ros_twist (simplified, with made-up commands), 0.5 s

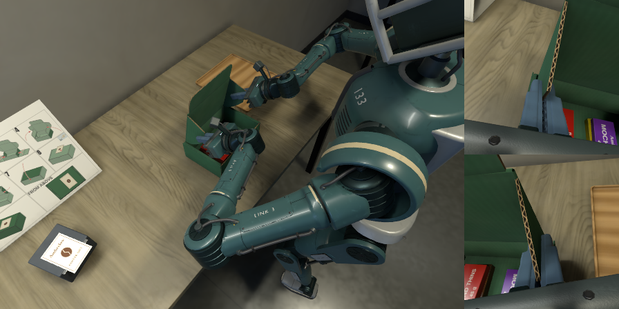R 510 -95 156, 87 10 -49, 13 -99 2, 2. L 506 127 155, 87 -5 -49, -6 -100 -1, 2. Base. Camera 123 562 863, 31 -49 -81, -86 -50 -2

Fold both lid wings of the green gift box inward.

right_twist: {linear: {x: -0.026, y: 0.014, z: -0.031}, angular: {x: 0.13, y: -0.40, z: -0.31}}
right_gripper: {position: 0.000}
left_twist: {linear: {x: -0.027, y: -0.016, z: -0.032}, angular: {x: -0.09, y: -0.41, z: 0.30}}
left_gripper: {position: 0.000}
cmd_vel: {linear: {x: 0.000, y: 0.000}, angular: {z: 0.000}}
